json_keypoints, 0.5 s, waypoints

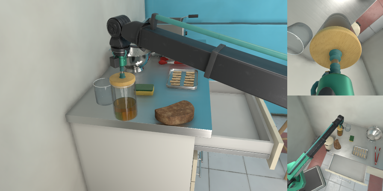R 872 375 1089, 5 2 -100, -98 -16 -5, 40. Camera 178 695 1440, 75 -44 -50, -53 -85 -4
{"arm": {"points": [866.0, 372.7, 1208.9, 901.9, 379.6, 1090.7, 842.8, 369.7, 1087.5]}}

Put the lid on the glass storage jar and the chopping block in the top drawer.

{"arm": {"points": [748.2, 274.4, 1203.0, 836.8, 300.6, 1120.7, 786.7, 297.8, 1087.8]}}
